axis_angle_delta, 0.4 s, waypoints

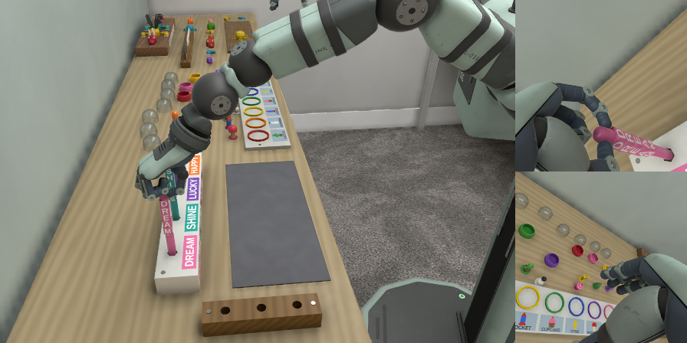R 546 -265 331, 0 0 -100, 97 -26 0, 81, tips 13 -10 103, 18 89 104, 3 90 105, -11 90 102. L 649 397 164, 0 0 -100, -87 -50 0, 2, tips 10 -28 90, 21 -48 92, 6 -37 60, -8 -35 54. Base. Camera 361 940 600, 19 -82 -54, -98 -22 -1

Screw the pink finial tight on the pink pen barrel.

right position: 0.0 0.0 0.0; rotation: -0.97 0.25 -0.03 0.1
left position: 0.0 0.0 -0.1; rotation: -0.52 0.85 -0.09 0.1; gripper: 0.4; thumb: -0.6 0.1 0.0; index: 0.4 -0.2 0.0; middle: 0.0 0.0 -0.1; ring: 0.0 0.0 0.0
base: 0.0 0.0 -0.1
